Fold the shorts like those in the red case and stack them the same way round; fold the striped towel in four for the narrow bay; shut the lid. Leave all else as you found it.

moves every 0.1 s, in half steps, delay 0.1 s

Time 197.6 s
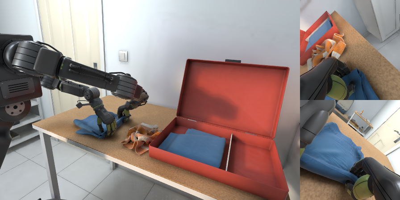C519 R465615497492600506416490554008t517543619i521565624m504568624r488569622l473570610e476539419 L444616459492600505412491547009t517459619i520437623m504433623r487431622l473429609e357555497

R493506500t501508497i500490497m500494499l500496500 L492502502t501489497i500509498m500505500r500505500l500505500
R492506502t501511496i500489497m500494499r500495500l500496500 L489502502t501487495i500510497m501505499l500504500
R490506501t501513495i500488497m500494499 L489502502t501486495i500512497m501506499r500503500l500503500
R490506501t501514495r500496500 L488502504t501486494r500503500l500503500
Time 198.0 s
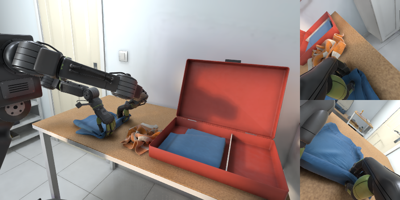C519 R464615498492600506416490554006t517542620i521563624m504564624r488565622l472565610e476539419 L443615459493600504412492547006t517458620i521437624m504436624r487436622l473434609e356555498

R490508501t501515494i499488496m501494498r500496499l500498500 L488502504t501486494i499513496m500507498
R489508502t501516493i499487495m501494498r500496499l500497500 L488502504t501485494i499514496m500507498r500503499l500502500
R489508502t501517493m500493498 L488504504l500502500
Rm500494498r500497500 Li500514496m500507498
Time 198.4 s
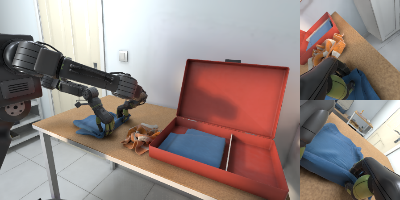C519 R463615498492600505416491554005t517542620i521561624m504562624r488562622l472562610e476539420 L442615460493600504412492547005t517457620i520437624m504437624r487439622l473438609e355556499

Rr500497500 L492504502t502484493i500515495m500508498r500503500l500502500
R493508500i499487496
Rm500494498 Lt501483492i500516495l500502500
Rt501518492i500486495l500499500 Lr501503499
Ri500486495r500497499 Li499516495m501508497
Rt501519492m501494498l500498499 Lt501482492
